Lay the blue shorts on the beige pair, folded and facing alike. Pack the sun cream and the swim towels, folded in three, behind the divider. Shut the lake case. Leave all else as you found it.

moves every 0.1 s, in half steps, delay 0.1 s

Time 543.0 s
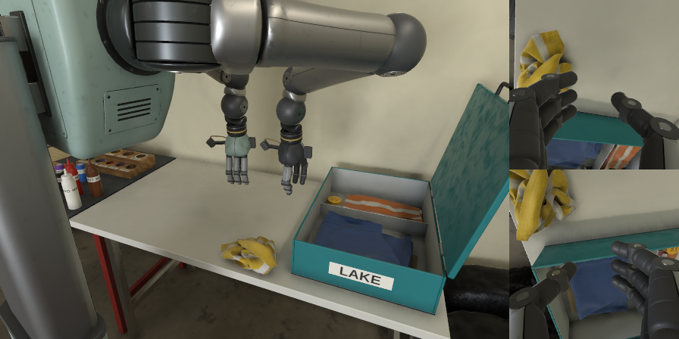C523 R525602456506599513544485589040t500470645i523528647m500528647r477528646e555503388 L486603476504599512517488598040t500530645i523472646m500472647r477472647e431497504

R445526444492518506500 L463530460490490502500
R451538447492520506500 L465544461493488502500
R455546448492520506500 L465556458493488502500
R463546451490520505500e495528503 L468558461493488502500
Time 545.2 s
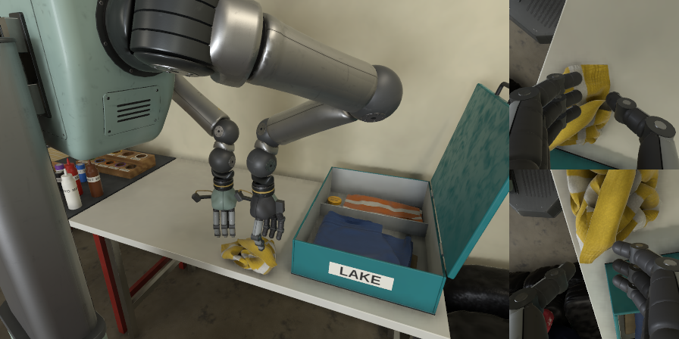C523 R506633430506600497551499586044t500468645i523530647m500530647r477530646e550523390 L474641457499600498500502600028t500524645i523478646m500478647r477478646e429527499

R497544497 L500546500
R497542497 L498544499
R497538497 L497540497
R497532497 L498532499
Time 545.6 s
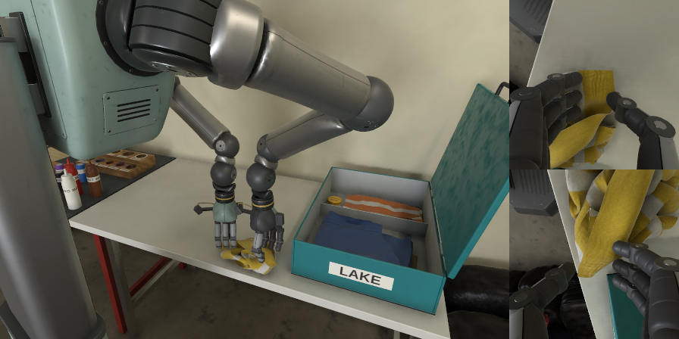C523 R506642429506600497549500587044t500468645i523530647m500530647r477530646e547528391 L475651457500600497500503600028t500524645i523478646m500478647r477478646e429533495

R498524499 L498524499
R498512499 L498512499
hold
hold
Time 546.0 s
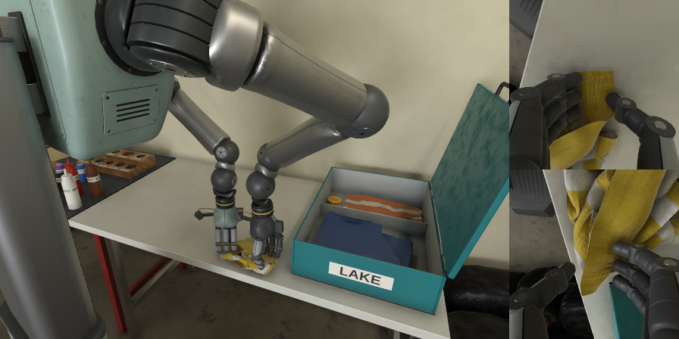C523 R506647429506600497548500587044t500468645i523530647m500530647r477530646e546531391 L475655457500600498500502600027t500523645i523478646m500478647r477478646e429536493

hold
hold
Lt500501501
R499498502 L496506499
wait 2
Lt500502501
hold
R500500500t500503500i500496500m500496500r500497500 Lt500498501i500503500m500504500r500503500
Rt500505500i500495500m500495500r500495500 Lt500496501i500505500m500505500r500505500
Ri500495500m500495500 Lm500505500
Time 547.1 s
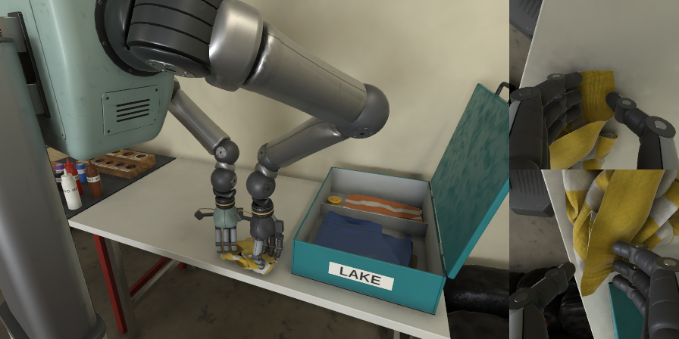C523 R506647429506600497549499587043t500469645i523529647m500529647r477529646e546531391 L475655457500600498500502600026t500523645i523478646m500479647r477478646e429536493

Rt500505500i500495500m500495500r500495500 Lt500495500i500505500m500506500r500505500
Rt500505500i500495500m500495500r500495500 Lt500495500i500505500m500506500r500505500
Ri500495500m500495500 Li500505500m500506500r500505500
Rt500504500i500495500m500495500r500496500 Lt500496500i500505500m500506500r500505500
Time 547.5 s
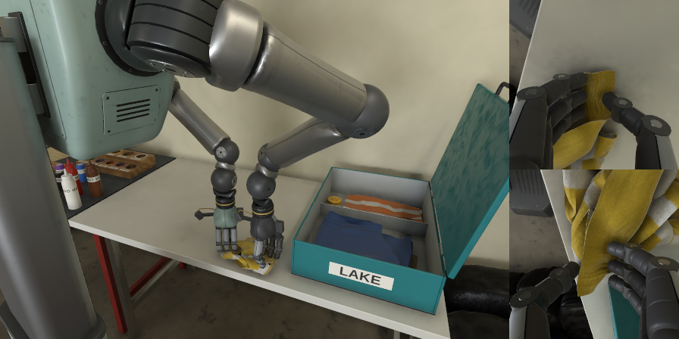C523 R506647429506600497549499587031t500474645i523523647m500523647r477523646e546532391 L475655457500600498500502600015t500518645i523484646m500485647r477484647e429536493

Rt500504500i500495500m500495500r500496500 Lt500496501i500505500m500506500r500505500
Rt500504500i500495500m500495500r500496500 Li500504500m500505500r500505500
Rt500504500i500495500m500495500r500496500 Lt500497501i500504500m500505500r500505500
Rt500504500i500494500m500495500r500496500 Lt500496500i500504500m500505500r500505500
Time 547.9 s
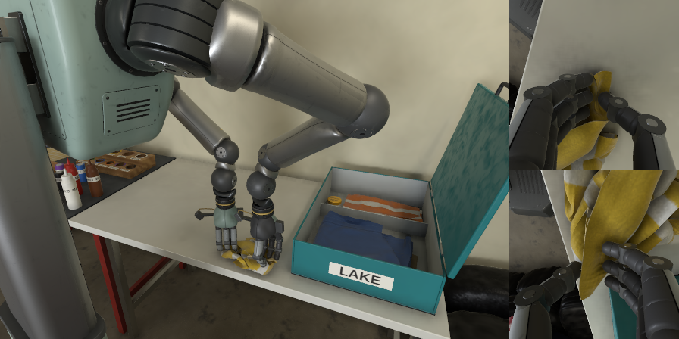C523 R506647429506600497549499587021t500479645i523517647m500517647r477519646e546532391 L475655457500600498500502600003t500513644i523490646m500492647r477490647e429536493

Rt500504500i500494500m500495500r500496500 Lt500496500i500504500m500505500r500505500
Rt500504500i500494500m500495500r500496500 Lt500501501i500504501m500506500r500505500
Rt500504500i500494500m500494500r500496500 Lt500501500i500504500m500501499r500505500
Rt500504500i500494499m500494499r500496500 Li500505500r500505500
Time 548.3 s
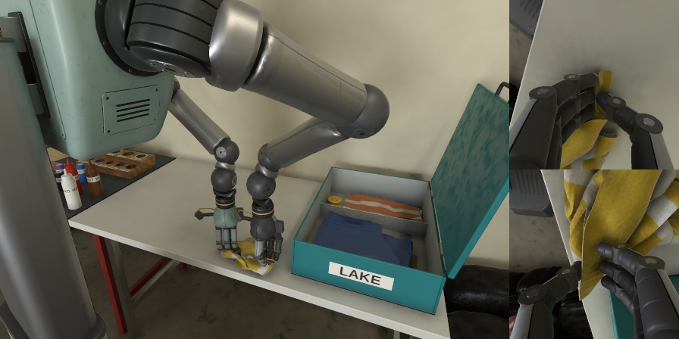C523 R506647429506600497549499587011t500483645i523511647m500512647r477514646e546532391 L475655457500600498500502600000t500512645i523494647m500494648r477495647e429536493

Rt500504500i500494499m500494499r500495500 Lt500497499i500501499m500504498r500501499
Rt500504500i500494500m500495500r500495500 Lt500492497i500502498m500507498r500502498
Rt500504500i500495500m500496500r500495500 Lt500488495i500504497m500509497r500504497
Rt500505500i500495500m500495500r500495500 Lt500487495m500510497
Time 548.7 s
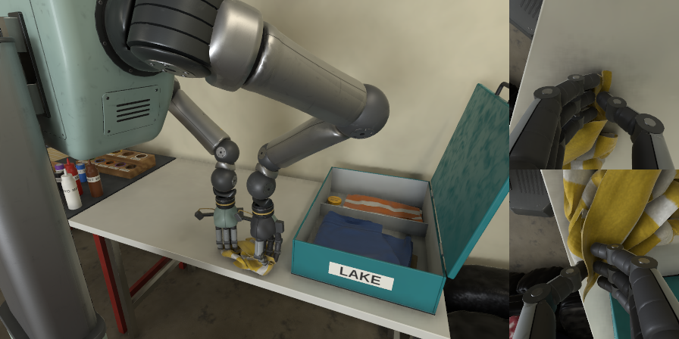C523 R506647429506600497549500587001t500487645i523505647m500506647r477509647e546532391 L475655457500600498500502600000t500512644i523497646m500494647r477499646e429536493

Rt500505500r500495500
Rt500506500m500495499r500495500
Rt500502499m500497499r500495500 Li500501500
Rt500508497i500497499m500493497r500498499 Lm500510496
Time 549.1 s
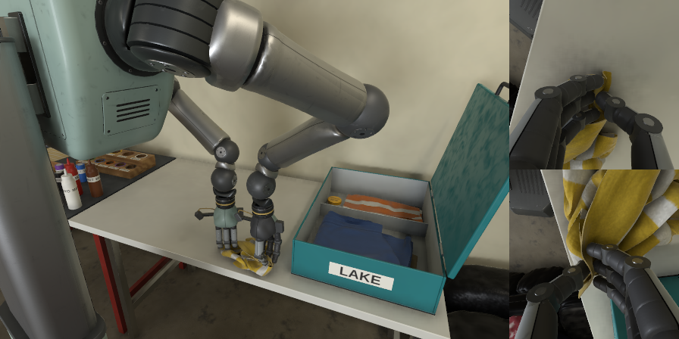C523 R506647429506600497549499587000t500488646i523501647m500505648r477504647e546532391 L475655457500600497500503600000t500511645i523501644m500494647r477502644e429536493

Rt500513494i500495498m500490496r500496498
Rt500517492i500493497m500488495r500495497
hold
Rt500515493
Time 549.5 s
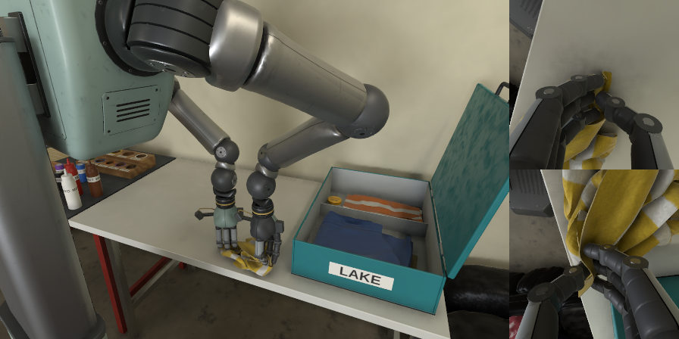C523 R506647429506600497549499587000t500490646i523497646m500506649r477499645e546532391 L475655457500600497500503600000t500511645i523501644m500494647r477502644e429536493

hold
hold
R499500502
R499502502
hold
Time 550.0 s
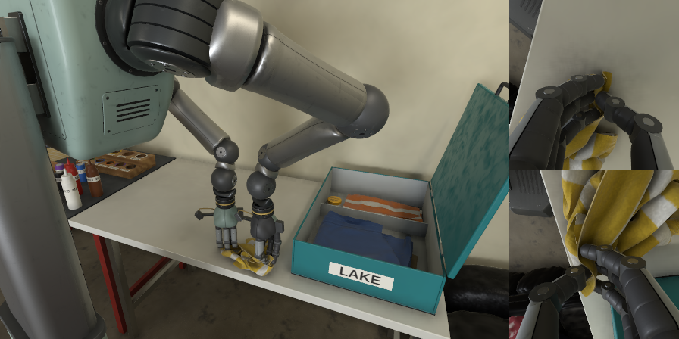C523 R506647430506600497549499587000t500492645i523494644m500507649r477497644e546532391 L475655457500600497500503600000t500511645i523501644m500494647r477502644e429536493

Ri500499499
hold
hold
L496506499
hold
L496504499
R500500500
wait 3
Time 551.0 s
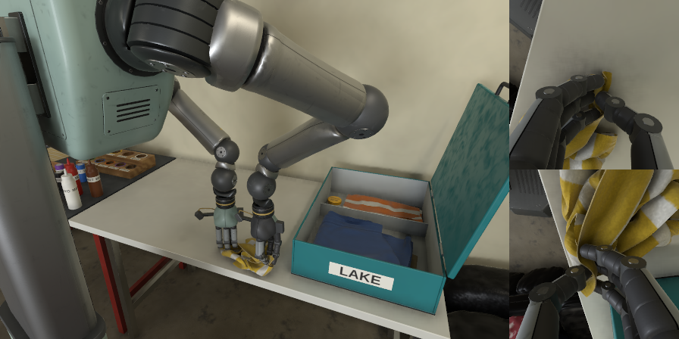C523 R507648430506600497549500587000t500492645i523494644m500508649r477497644e546532391 L475655457500600497500503600000t500510645i523501644m500494647r477502644e429536493

L496502499
hold
R497498500
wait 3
R499486502502502501500 L492484501500504500500e505484507
R502470504503504503500 L489464504503508500500
R503458505503506503500 L489446506504512498500
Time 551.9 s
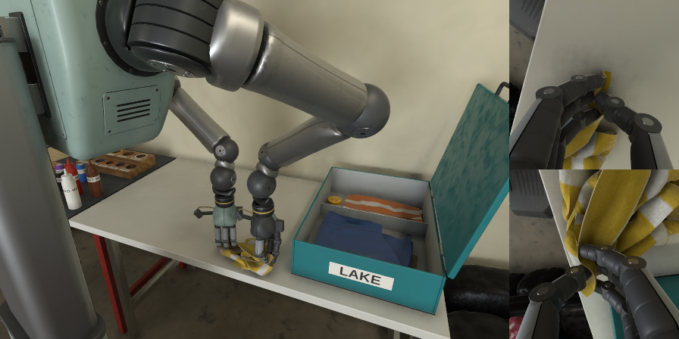C523 R506646430505600498549499587000t500492645i523494644m500508649r477497644e546531391 L474653457500600498502502600000t500510644i523501644m500493647r477502644e429535494

R500454506505508504500e516472490 L488436508503514500500m500511496
R499450507506508505500e518466489 L486432509504514501500
R501446508506508505500e516470485 L485430511506516500500
R502450510505508504500 L486432509504516498500r500501500
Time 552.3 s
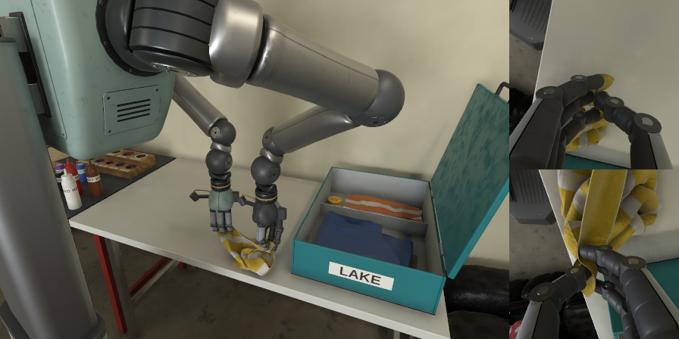C523 R507635432502600502554498584000t500492645i523494644m500508649r477497644e550525388 L472639459501600501513499599000t500509644i523502644m500493648r477502644e428526499

R502450513505508504500 L488430514503516500500
R501444520507504501500 L490432518506514500500
R501438523508498497500 L490432521510514498500t500489495
R503436530509496492500 L490436523511514496500i500501500
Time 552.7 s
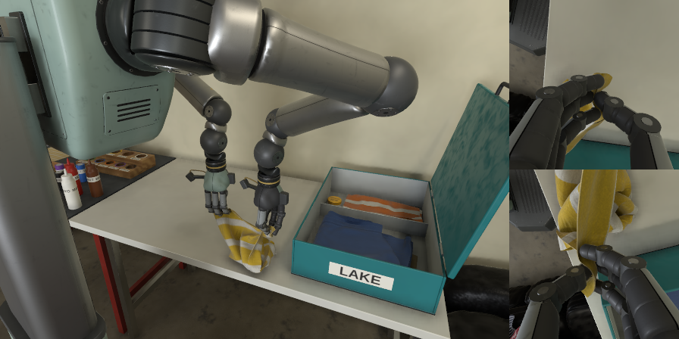C523 R508624436500600506558495582000t500492645i523494644m500508649r477497644e553519385 L470624463502600505524495597000t500509644i523502644m500493648r477503644e427515504

R502438531509494492500e503462518 L492438525511512496500m500512495e496448510
R502438534509494492500 L492438527511512496500e495448509
R504438532508494491500 L492438527511512496500m500513495r500501499e489448512
R505438534508494491500 L492438527511512496500
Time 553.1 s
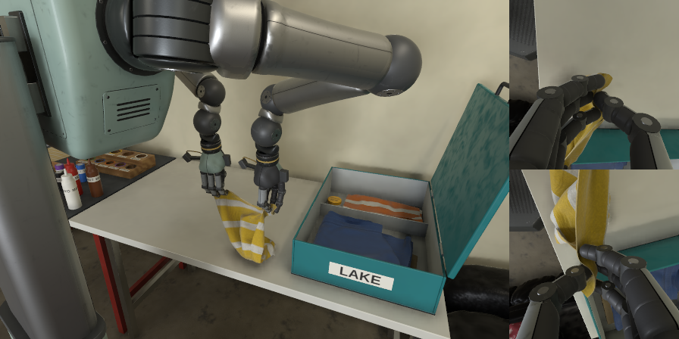C523 R509610443506599514554485583000t500492645i523494644m500508649r477497644e554511387 L469610469506599513533486593000t500508644i523502644m500492648r477503644e425503507

R504438535508494494500 L493438526511512496500
R504438535508494494500 L493440529511512496500
R505440534509494492500 L496440531511512496500e486438504
R504442538509494492500e497456519 L498442533511510496500e494428495
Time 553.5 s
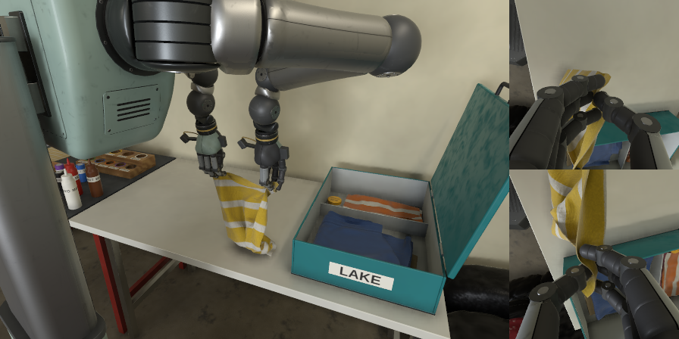C523 R511596451510597520549477584000t500492645i523494644m500508649r477497644e554504390 L468596475511597520541477588000t500508644i523502644m500492648r477504643e422493510

R507444541509494492500e493442523 L499444534511506496500e487436497
R510444543511496491500e491448519 L501446538511502496500
R510446543511498494500e495464509 L504448541512500495500
R510450546512498495500 L507450543512498495500e483458498
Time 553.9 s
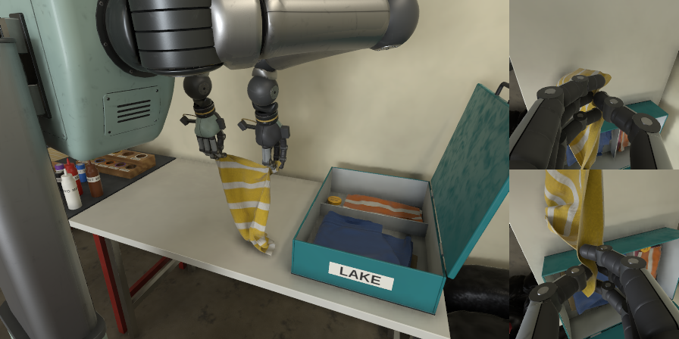C523 R513584461515595528544468584000t500492645i523494644m500508649r477497644e553493394 L468584484515595528544468584000t500508644i523502644m500492648r477504643e418479509

R513450549512498495500 L510452546512498495500e488444489
R513452546511498494500 L511452545512498495500e484448491
R514450547512498492500 L511450545514498493500e480460496
R513452549514498493500 L510452546514498493500
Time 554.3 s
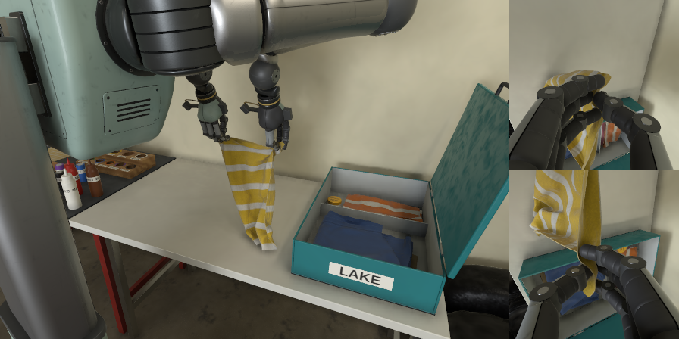C523 R516573472519591537541459581000t500492645i523494644m500508649r477497644e552487396 L471573494518591537541459581000t500508644i523502644m500492648r477504643e415468508

R513454549512498495500 L510454546512498495500
R513452549511498494500 L510452546511496494500
R513452549512498492500 L510452546512498492500
R516456549514498493500 L513456549514498493500
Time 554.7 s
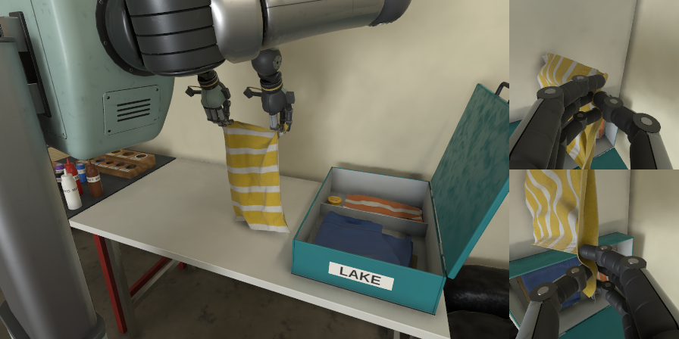C523 R520563483522587545538450578000t500492645i523494644m500508649r477497644e550483397 L474563505522587545537450578000t500508644i523502644m500492648r477504643e410462507

R516460551514498493500 L515460550514498493500
R519464554514498493500 L518464553514498493500
R522468557514500493500 L521468558514500493500e489492501
R524474558512500495500 L522474559514500493500
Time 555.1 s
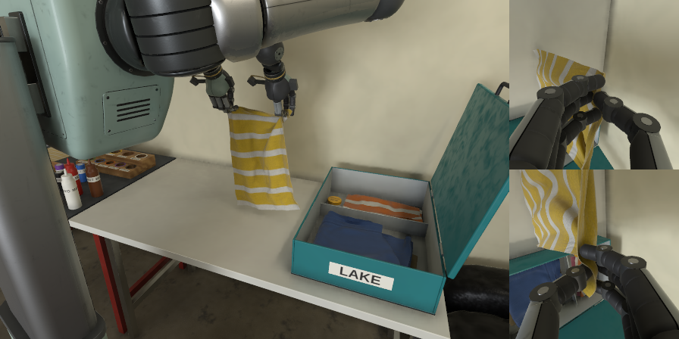C523 R524555495525580554534441573000t500492645i523494644m500508649r477497644e549482399 L478555517525581554534441573000t500508644i523502644m500492648r477504643e406459508

R522478557512500495500 L524476558514500493500
R521478555514500493500 L523478555512500495500
R519480548512500495500 L520480550511500494500e492514509
R515482540510500495500 L515482540510500495500e495516509
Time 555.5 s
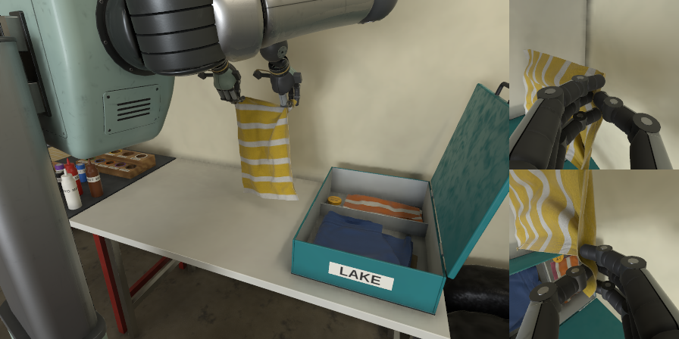C523 R530550509529574561532433567000t500492645i523494644m500508649r477497644e547482403 L483550530528574561532433567000t500508644i523502644m500492648r477503643e405459508

R511486530508500497500 L511486530508500497500
R505490515505500497500 L505490515
R502496501
hold
